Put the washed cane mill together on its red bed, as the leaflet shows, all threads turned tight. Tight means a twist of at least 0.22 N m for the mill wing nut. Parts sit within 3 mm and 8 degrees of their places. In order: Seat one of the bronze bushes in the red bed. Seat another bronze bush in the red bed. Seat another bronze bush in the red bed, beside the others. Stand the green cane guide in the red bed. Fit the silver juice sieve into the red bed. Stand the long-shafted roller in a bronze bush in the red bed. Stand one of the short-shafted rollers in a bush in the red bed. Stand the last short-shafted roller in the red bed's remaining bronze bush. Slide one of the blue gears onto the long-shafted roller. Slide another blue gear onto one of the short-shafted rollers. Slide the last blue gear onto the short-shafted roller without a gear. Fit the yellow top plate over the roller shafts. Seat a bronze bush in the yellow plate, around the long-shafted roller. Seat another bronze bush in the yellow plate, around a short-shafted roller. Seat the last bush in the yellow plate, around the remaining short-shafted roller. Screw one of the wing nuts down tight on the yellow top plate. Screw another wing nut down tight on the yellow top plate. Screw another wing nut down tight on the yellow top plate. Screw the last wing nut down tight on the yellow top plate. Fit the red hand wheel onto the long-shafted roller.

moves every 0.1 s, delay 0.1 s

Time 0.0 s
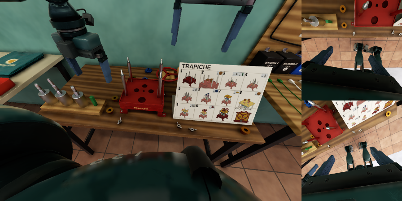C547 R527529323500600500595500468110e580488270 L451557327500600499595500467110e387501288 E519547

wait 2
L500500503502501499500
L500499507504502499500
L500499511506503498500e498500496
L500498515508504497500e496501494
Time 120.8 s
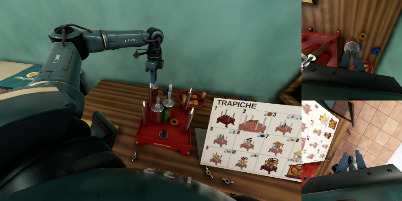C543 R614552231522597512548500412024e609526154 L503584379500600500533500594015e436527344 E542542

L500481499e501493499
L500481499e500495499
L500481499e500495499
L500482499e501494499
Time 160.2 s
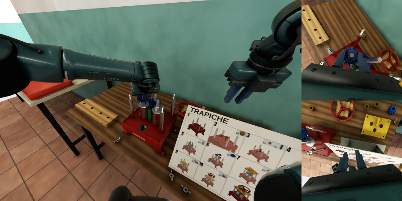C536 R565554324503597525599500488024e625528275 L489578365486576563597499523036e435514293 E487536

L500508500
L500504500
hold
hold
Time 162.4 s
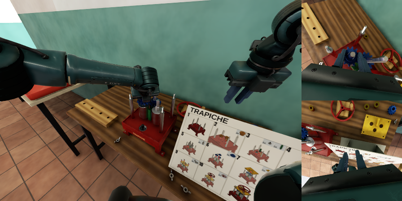C536 R565554324503597525599500488024e625528275 L489581365486576563597499523036e435516294 E487536

L500505500
L500504500
hold
hold
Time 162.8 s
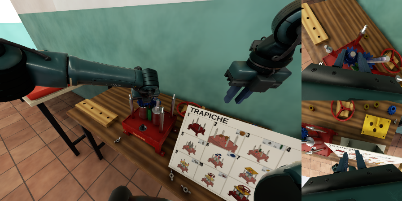C536 R565554324503597526599500488024e625528275 L489582365485576564597500523036e436517294 E487536

L500502500500497499500
L499502501500496497500
L499501501500499500500
L498501500499503503500e501496499
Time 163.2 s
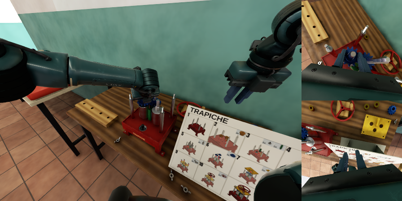C536 R565554324503597525599500488024e624528275 L489582365485576563597497526036e436517294 E487536

L499501499499505504500
L499501498499505504500
L500502498499502502500
L500502498499498500500
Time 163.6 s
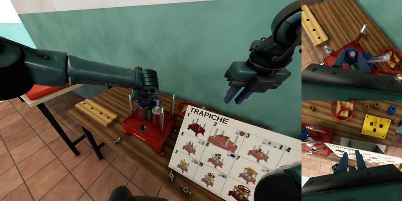C536 R565554324503597525599500488024e625528275 L489582365486576564598502520036e436516294 E487536

L501502499500495497500
L501502499500495496500
L501501500500497497500
L502501501500499499500
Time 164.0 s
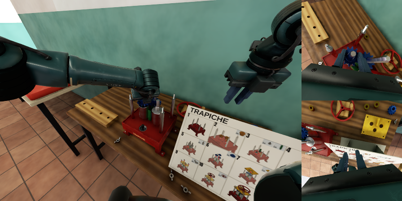C536 R565554324503597525599500488024e625528275 L489582365485576563597498525036e436516294 E487536

L501501501499502502500
L501501502499505504500
L500501502499505504500
L499502501
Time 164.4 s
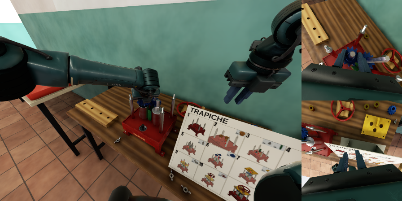C536 R565554324503597526599500488024e625528275 L489582366485576563598501522036e436516294 E487536

L499503500500500500500
L499503499500497498500
hold
L500503500
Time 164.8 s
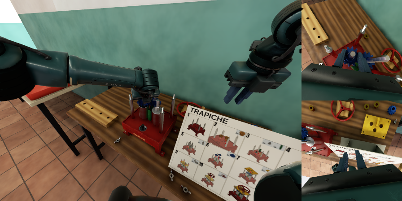C536 R565554324503597526599500488024e625528275 L489582365485576563597500523036e436516294 E487536

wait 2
L500500500
L500498500
L500497500
hold
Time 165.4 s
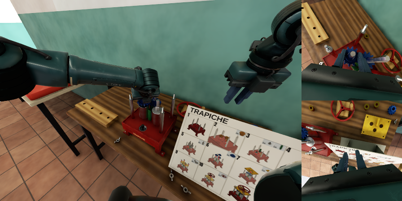C536 R565554324503597525599500488024e625528275 L489582365485576563597500523036e436516294 E487536

L499498500
hold
L500499500
hold
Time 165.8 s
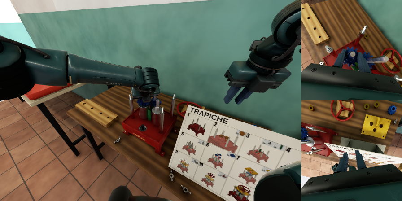C536 R565554324503597525599500488024e625528275 L489581365485576563597500523036e436516294 E487536

hold
L500501500
L500502500
L500504500
L500505500
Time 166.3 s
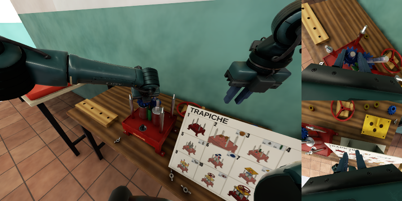C536 R565554324503597525599500488024e625528275 L489582365485576563597500523036e436516294 E487536

L500504500
hold
hold
L500502499499502502500
L500502498499503503500
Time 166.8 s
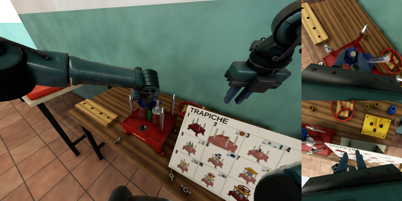C536 R565554324503597526599500488024e625528275 L489582365485576564597500523036e436516294 E487536

L500502498499500500500
L501502499500495496500
L502502500500494495500
hold
